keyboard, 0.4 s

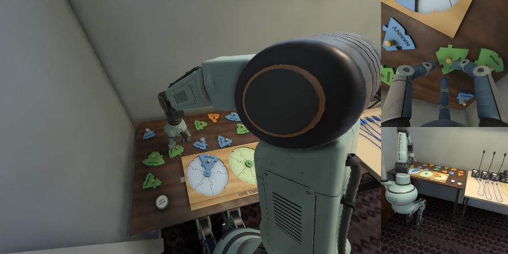R -65 520 350, -1 100 -1, -99 -1 -13, 38, tips 0 -26 146, 23 14 147, -23 14 146. Base. Head -13 50. Camera 1367, 0 76 65, 100 0 0

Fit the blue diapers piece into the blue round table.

> a82 f3 w45 e7
